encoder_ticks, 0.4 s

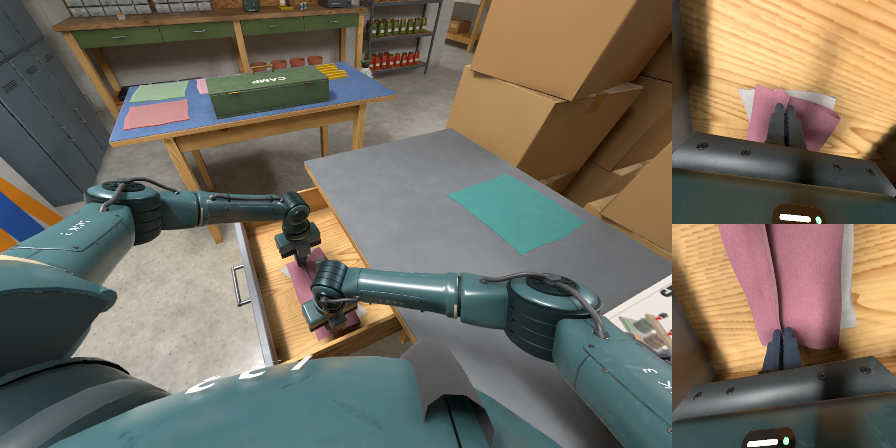R joints 62 -6 -105 77 -118 70 45, 345 121 679, 5 6 -100, 72 -69 0, 2. L joints 64 40 -94 76 74 -65 -94, 491 258 675, 0 1 -100, 73 -69 0, 2. Torso joints 353. Base. Head 18 46. Camera 106 25 1282, 66 22 -72, 31 -95 0
2757,1976,849,2921,701,2847,2565,2,2772,2507,975,2912,2893,1308,984,2,353,0,0,2048,2257,2569

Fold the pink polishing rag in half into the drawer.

2751,1966,846,2913,697,2846,2570,18,2769,2517,974,2921,2891,1311,983,18,353,0,0,2048,2257,2569
